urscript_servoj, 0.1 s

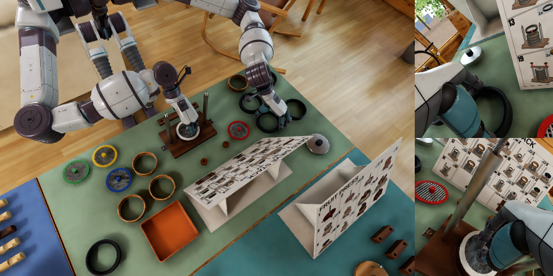R joints 110 24 -79 114 42 -94 80, 694 92 67, 0 0 -100, 100 7 0, 3, tips 21 46 153, 33 65 154, 9 73 154. L joints 90 59 -54 99 40 -83 68, 820 441 21, 0 -1 -100, -82 -57 0, 106, tips 22 5 154, 33 -124 156, 9 -120 155. Torso joints 292. Base. Camera 1147 -133 937, -37 27 -89, 51 86 5
servoj([1.9197, 0.4140, -1.3867, 1.9978, 0.7297, -1.6491, 1.3935]) # right
rq_move(248) # right
set_thumb([0.021, 0.046, 0.153]) # right
set_index([0.033, 0.065, 0.154]) # right
set_middle([0.009, 0.073, 0.154]) # right
servoj([1.5767, 1.0369, -0.9499, 1.7359, 0.6937, -1.4410, 1.1951]) # left
rq_move(28) # left
set_thumb([0.022, 0.005, 0.154]) # left
set_index([0.033, -0.124, 0.156]) # left
set_middle([0.009, -0.120, 0.155]) # left
set_torso([0.292])
set_base([0.000, 0.000, 0.0000])

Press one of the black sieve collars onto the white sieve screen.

servoj([1.9196, 0.4139, -1.3877, 1.9981, 0.7283, -1.6490, 1.3929]) # right
rq_move(255) # right
set_thumb([0.020, 0.047, 0.153]) # right
set_index([0.034, 0.065, 0.154]) # right
set_middle([0.009, 0.072, 0.154]) # right
rq_move(60) # left
set_thumb([0.022, -0.008, 0.156]) # left
set_index([0.033, -0.120, 0.157]) # left
set_middle([0.009, -0.110, 0.155]) # left
